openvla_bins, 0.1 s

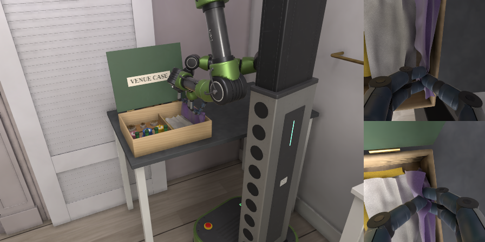R 30 -107 1492, 17 72 67, 90 -39 19, 0, tips 0 -5 142, 12 5 144, -12 6 144. L 86 -50 1361, 20 76 62, 89 -40 21, 0, tips 0 5 142, 12 -6 144, -12 -6 144. Base. Camera 715, -4 -88 -46

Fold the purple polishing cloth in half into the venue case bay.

123 131 127 128 128 129 0 128 128 128 128 128 128 128 128 128 123 130 127 128 128 129 0 128 128 128 128 128 128 128 128 128 128 128 128
